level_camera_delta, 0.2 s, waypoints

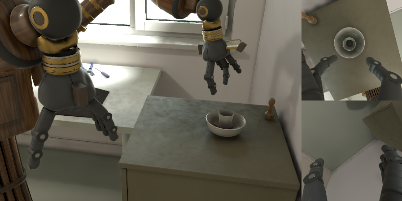R -140 340 482, 0 100 0, 74 0 67, 126, tips 0 -75 145, 23 74 147, 0 74 147, -23 74 147. L 218 424 922, 20 97 -13, -60 2 -80, 65, tips 0 42 145, 23 -103 129, 0 -41 146, -23 -103 129. Camera 598, 0 46 89, 100 0 0

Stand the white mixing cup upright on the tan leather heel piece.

R501500501 L500501501500500500501t500500500i500500500m500500500r500500500
